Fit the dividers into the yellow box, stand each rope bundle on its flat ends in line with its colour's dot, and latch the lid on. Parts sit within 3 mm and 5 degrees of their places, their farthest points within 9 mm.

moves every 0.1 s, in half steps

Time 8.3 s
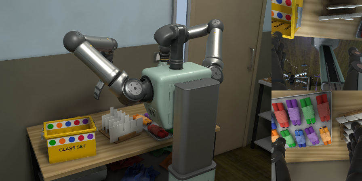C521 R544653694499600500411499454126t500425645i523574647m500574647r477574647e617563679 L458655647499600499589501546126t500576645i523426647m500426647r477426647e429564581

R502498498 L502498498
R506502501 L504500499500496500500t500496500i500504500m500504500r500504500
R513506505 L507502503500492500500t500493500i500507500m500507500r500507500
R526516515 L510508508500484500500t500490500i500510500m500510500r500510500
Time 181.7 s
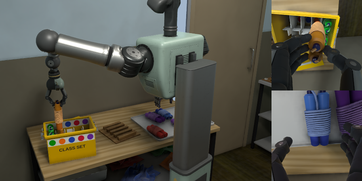C521 R553715758500600500412500453102t500439645i523559647m500559647r477559647e600607713 L392656616500600500405500468026t500521645i523481646m500478647r477478647e409558549

hold
R501506496t500504500i500498500m500497500r500497500 L502508498502500500500
R501516496t500506500i500494500m500494500r500494500e484504504 L502522500504500499500
R499528496i500491500m500491500r500491500 L502542500503500497500e492532500
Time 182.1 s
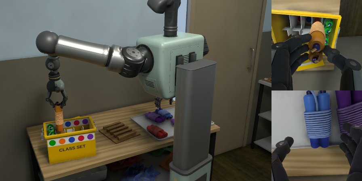C521 R553718758500600500412500453094t500443645i523556647m500555647r477555647e599607713 L392659616500600501405501468026t500521645i523481646m500478647r477478647e409559548

R498538498t500503500i500496500m500496500r500496500 L500560500503500497500e489546505
R499546496i500496500m500496500r500496500 L499576496e488558509
R501544496t500501500i500497500m500497500r500497500 L501580496
R502540498t500503500 L505580493
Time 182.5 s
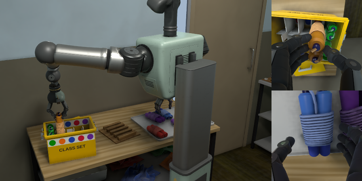C521 R552728758500600500412500453088t500445645i523551647m500550647r477550647e594612713 L392676616502600502405502468026t500521645i523481646m500478647r477478647e407570549

R503536497t500504500 L505578493t500473487
R503528497t500502500 L503578495e495552515
R502524498t500508500i500496500m500496500r500496500 L501576496
R500516498t500502500i500499500m500500499r500500499 L502568498
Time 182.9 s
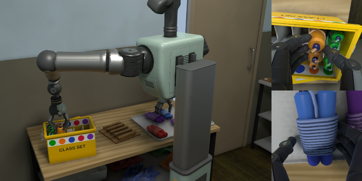C521 R552734758500600500412500453081t500449645i523548647m500548647r477548647e591616712 L392693615502600502405502468026t500521645i523481646m500478647r477478647e406580552

R502510498t500504500i500499500m500498500r500498500 L502558498
Rt500499500i500501500m500502500r500502500 L502538498
R502500498m500501500r500501500 L502518498
Ri500502500 L502506498
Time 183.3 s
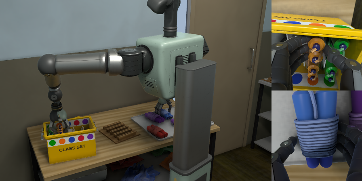C521 R553735758500600500412500453081t500450645i523548647m500549647r477548647e590617711 L392701615502600502405502468026t500521645i523481646m500478647r477478647e406585555

hold
Ri500501500
hold
Rt500502500i500499500m500498500r500498500 L502498500
Rt500505500i500496500m500495500r500495500 L504500499
Rm500495500r500495500 L504504499
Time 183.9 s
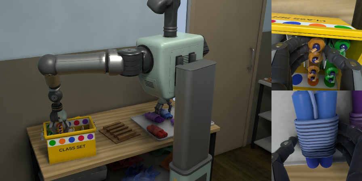C521 R552735758500600500412500453078t500451645i523548647m500547646r477547646e590617711 L392702615502600502405502468026t500521645i523481646m500478647r477478647e406585555

Ri500496500m500495500r500495500 L503508497502500502500
Ri500496500m500495500r500495500 L502510498
R502498498t500502500i500496500m500495500r500495500 L502508498
Rt500498500i500496500m500501500r500499500 L502506500
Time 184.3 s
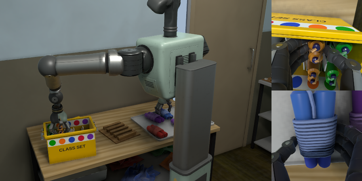C521 R552735758500600500412500453072t500453645i523544647m500543646r477542647e590617711 L392704615501600503405502468026t500521645i523481646m500478647r477478647e406587555

Ri500496500m500501500r500501500
Rt500506500i500498500m500497500r500497500
Rt500519498i500493499m500490499r500490499
Rt500531494i500487498m500484498r500484498 Li500515494r500518493
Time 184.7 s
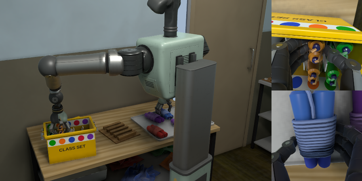C521 R553735758500600500412500453070t500454645i523542647m500542646r477541647e590617711 L392704615501600503405502468026t500521645i523481646m500478647r477478647e406587555

Rt500532493i500484498m500483498r500483498 Lt500479492i500512496m500513496r500514495
R502488498t500533493i500482498m500481498r500481498 Lt500493498i500504499m500505499r500505499
R500476498t500532493 Lt500501500i500499500m500499500r500499500
R497454497498502500500i500482497 L503502495
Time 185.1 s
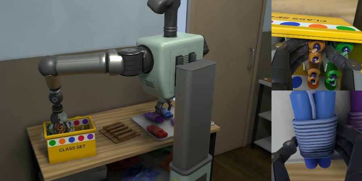C521 R552732757500600500412500453068t500456645i523542647m500541646r477541647e591616712 L392704615501600503405502468029t500523645i523480647m500477647r477477647e406587555

R491436490495506503500r500481497 Li500499500m500499500r500499500
R479428480490512509500 L501498496t500500499i500499500m500499500r500499500
R467430471482516512500 L502490498t500502500i500497500m500497500r500497500
R457440463477520515500 L502474498
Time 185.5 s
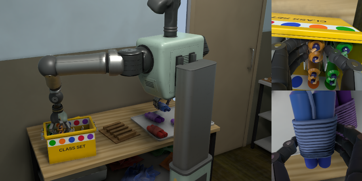C521 R546718753492599490408489462067t500456645i523541647m500541646r477541647e597610713 L393703615501600503405502469032t500524645i523478647m500475647r477475647e406587555

R449448454473522516500 L502458498
R444452451473522514500 L502440498m500501500r500501500
R443456449473522514500e484504502 L504424501500498500500t500501500i500498500e501462494
R441458448470522513500e480500501 L510412508498494498500
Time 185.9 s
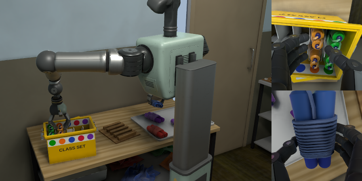C521 R534708742478594473406472483067t500456645i523541647m500541646r477541647e597609713 L393689615501600503406502467033t500525645i523476647m500475647r477475647e406580551

R443460449470520513500e478502503 L520408514498490498500t500501500
R439460450470520511500e476500503 L530412526498488500500
R441462448468520511500e478500503 L541418538498486500500
R441462448467520509500e476506501 L549426546500484498500
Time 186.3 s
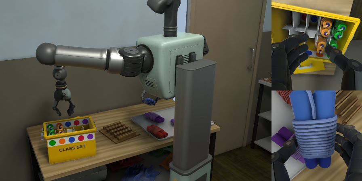C521 R520699731465583456407463505067t500456645i523541647m500541646r477541647e594609714 L400670622501600502409501458033t500526645i523476647m500475647r477475647e406572552

R439464448467520509500e476506503 L557432551500484498500
R439464448467518508500e476506501 L561440554498486498500e507464558
R439464446467516508500e473512498 L565444559498486500500e514456569
R439464446465516508500 L565448561498486500500e516458570
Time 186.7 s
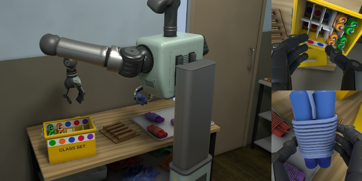C521 R506691720454567442411462526067t500456645i523541647m500541646r477541647e590611714 L413658635500600501414501448033t500526645i523475647m500475647r477475647e408564562

R441466446464516506500 L567452561500486498500e523454573
R440466444464514506500 L569458562500486498500e527456574
R438466442464512506500 L569460562500486500500e532458577
R436468445462512504500 L570462564500486500500e536462578
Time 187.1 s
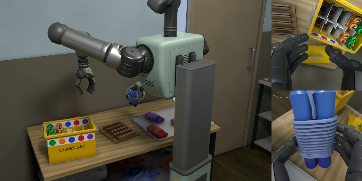C521 R492684708445548432416468545067t500456645i523541647m500541646r477541647e586617712 L427649649500600501421501439033t500526645i523475647m500475647r477475647e414554577

R436468445462510503500 L570464564500484500500e538472578
R438468444464510502500 L569470562500484498500e540484577
R436466443464508504500 L572472564500486498500e548478575
R438470442464506502500 L570474564500486500500e556474574
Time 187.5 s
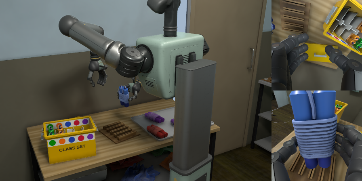C521 R478677696440526425420481557067t500456645i523541647m500541646r477541647e578624708 L442642664500600500428500430033t500526645i523475647m500475647r477475647e423548593

R437470440462506503500 L572476564500486500500e556484575
R440470442462504503500 L572484564500486500500e554500574
R443474445466504502500 L567490561500486500500e552508568
R458482458474502502500 L549498542500490500500e542508550
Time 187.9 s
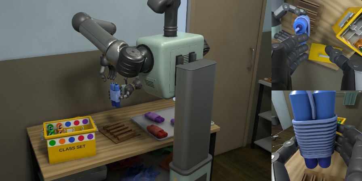C521 R465671685438505422422497562067t500456645i523541647m500541646r477541647e569632702 L457640678500600499436499423033t500526645i523475647m500475647r477475647e435546608

R474488469484502502500 L530500526500494500500
R486490483492502500500 L515500511
R496496491498500500500
hold
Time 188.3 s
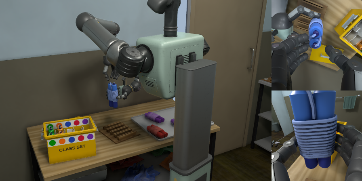C521 R462670683437500422422500563067t500456645i523541647m500541646r477541647e566634700 L460640681499600499437499422033t500526645i523475647m500475647r477475647e439547613

hold
hold
hold
R503496495
R503496493 L501498494
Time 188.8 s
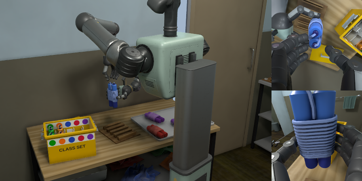C521 R462670683437500422422500563067t500456645i523541647m500541646r477541647e566634700 L459640681500600499437499422033t500526645i523475647m500475647r477475647e438547612

hold
L499498496
hold
hold
Lt500504500i500497500m500497500r500497500
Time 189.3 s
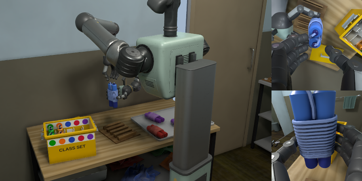C521 R462670682437500422422500563067t500456645i523541647m500541646r477541647e566634700 L459640680500600499437499422033t500526645i523475647m500475647r477475647e438547612

L501500496t500507500i500493500m500494500r500493500
L503512497500496498500m500494500
L504522499
L502530500500498498500
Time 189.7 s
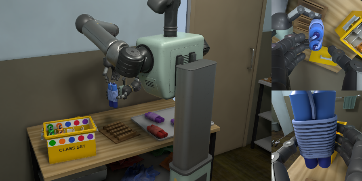C521 R462670682437500422422500563067t500456645i523541647m500541646r477541647e566634700 L460643681501600499438500421046t500532645i523469647m500469647r477469647e438549613

L500534500500498500500
L502530498
L501520496
hold
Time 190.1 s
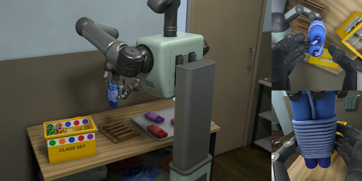C521 R462670682437500422422500563067t500456645i523541647m500541646r477541647e566634700 L460649681501600499439499421046t500533645i523469647m500469647r477469647e437552615

L501502494
hold
hold
L500502498t500498500i500502500m500502500r500502500
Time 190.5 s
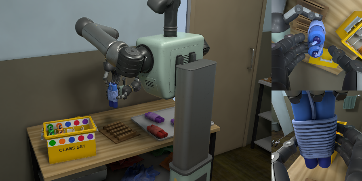C521 R462670682437500422422500563067t500456645i523541647m500541646r477541647e566634700 L460649681501600499439500421046t500533645i523469647m500469647r477469647e437553615

L500504498t500495500i500505500m500505500r500505500
L501504496m500505500
L501502496t500495500i500505500m500505500r500505500
Lt500495500i500505500m500505500r500505500
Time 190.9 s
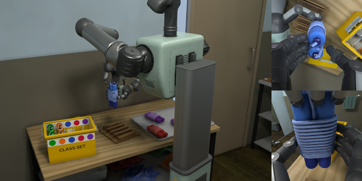C521 R462670682437500422422500563067t500456645i523541647m500541646r477541647e566634700 L460651681501600499439499421036t500528645i523474647m500474647r477474647e437553615

Lt500495500i500505500m500505500r500505500
Lt500495500i500505500m500505500r500505500
Lt500495500i500505500m500502500r500505500
Lt500499500i500501500m500500499r500505500
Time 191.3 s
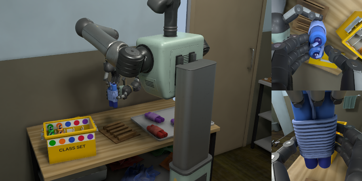C521 R462670682437500422422500563067t500456645i523541647m500541646r477541646e566634700 L460651681501600499439500421030t500524645i523477647m500477647r477480647e437553615

Lr500505500
Lr500505500
Lt500494498i500504499m500503500r500502499
Rt500524496i500487499m500486498r500486498 Lt500482494i500510497m500509498r500507497
Rt500508500i500495500m500495500r500495500 Lt500477491i500513496m500511497r500510496
Rt500499500i500501500m500501500r500501500 Lm500511497
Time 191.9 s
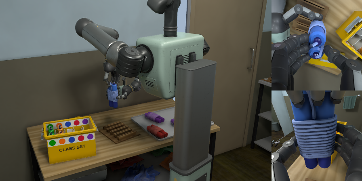C521 R462670682437500422422500563069t500455645i523542647m500542647r477541647e566634700 L460651681501600499439500421027t500522645i523478647m500477646r477482646e437553615

Lt500478491i500514496m500513496r500512496
Ri500501500m500501500r500501500 Lt500477490i500515495m500514496r500513495
Rt500500499i500501500m500501500r500501500 Lt500476489
Rt500498500i500503500m500503500r500503500 Li500515495
Rt500494500i500507500m500507500r500508500 Lt500475489
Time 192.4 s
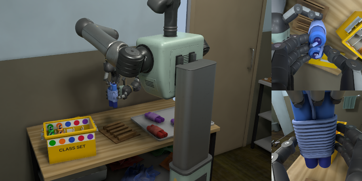C521 R462670682437500422422500563074t500452644i523545647m500545647r477544647e566634700 L460651681501600499439500421026t500522644i523478647m500478646r477483646e437554615

Rt500490500i500509500m500509500r500510500 Li500516494m500515495r500513495
Rt500489500i500511500m500511500r500511500
Rt500490500i500510500m500510500r500510500 Lt500474488r500514495
Rt500494500 Lt500473488i500516495m500516495
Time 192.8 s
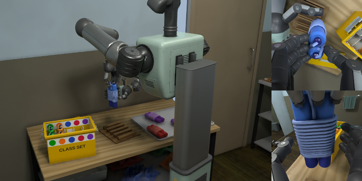C521 R462670682437500422422500563097t500441645i523557647m500557647r477557647e566634700 L460651681501600499439499421026t500522644i523478646m500478646r477483646e437554615

Li500517495
Lt500473487
hold
hold
hold
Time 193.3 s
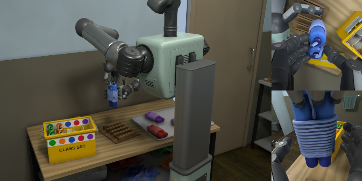C521 R462670682437500422422500563101t500440645i523559647m500558647r477559647e566634700 L460651681501600499439499421026t500521644i523478647m500478646r477483646e437554615

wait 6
R503498497
R507498503
R516498515 L499498494
R527498527502500500500 L492496492500502500500
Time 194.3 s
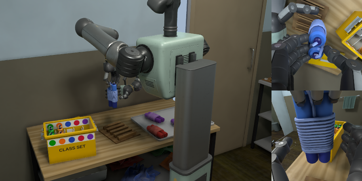C521 R465670685437500422422500563101t500440645i523559647m500558647r477559647e566633701 L460651680501600499439499421026t500521644i523478647m500478646r477483646e437554615

R538500530508500500500 L478492483500506500500
R546504531516500500500 L460490470500512500500
R550510520527498500500 L442492460500516500500
R549512507535496500500 L430492452502518500500e465486453
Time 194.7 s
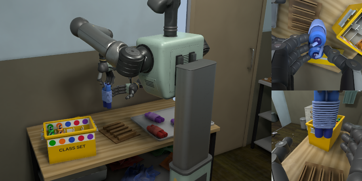C521 R475673692438512423422490562101t500440645i523559647m500558647r477559647e574629705 L450649674501600499432499427026t500521644i523478647m500478646r477483646e432552609

R547516500537496502500 L427496449502518500500e466486450
R549518497537494502500 L427498449500520500500
R548520495537494502500 L429500450500520502500t500473488i500517494m500517494
R548522495539492501500 L428500453500520502500
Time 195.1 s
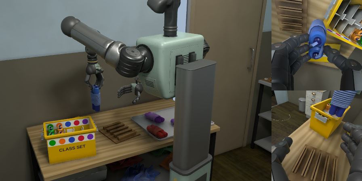C521 R485678692440533427420472553101t500440645i523559647m500558647r477559647e588627706 L434649664500600499421500438026t500521644i523478647m500478646r477483646e424549597

R548522495537490500500 L428502453500518500500
R548522495537490500500 L427504451500518500500
R548522493536488498500 L427504451500518502500
R547522491536486498500 L427504451500520502500
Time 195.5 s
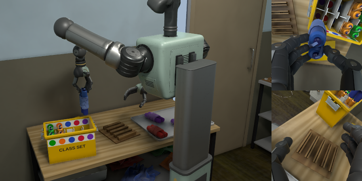C521 R495683691447553434416460536101t500440645i523559647m500558647r477559647e598623707 L418651654500600499413500450026t500521644i523478647m500478646r477483646e418550586

R545522492536486498500 L429506450500520502500e479516460
R545526492536484498500 L429510450500518502500
R545526492534484496500 L432512454500518500500e480526466
R545524492534484496500 L437514459500518500500e483524471
